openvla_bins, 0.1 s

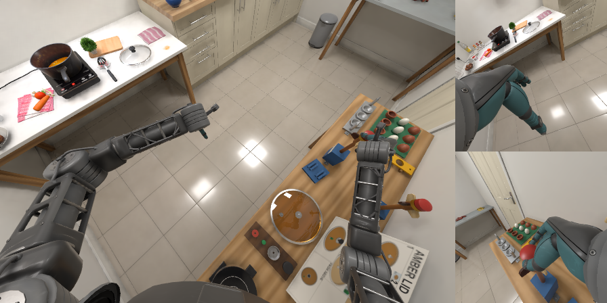R 607 -67 653, 19 -42 89, 97 24 -10, 25, tips 14 19 124, 15 72 125, 7 45 63, -10 42 56. L -140 -98 690, 14 38 91, 75 56 -35, 96, tips 15 12 123, 21 -106 124, 4 -106 125, -13 -107 122. Base. Camera 852, 0 -39 -92

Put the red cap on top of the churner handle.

128 128 128 128 128 128 25 128 128 128 128 128 128 128 128 128 128 128 128 128 128 128 128 128 128 255 128 128 128 128 128 128 128 128 128 128 128 128 128 128 128
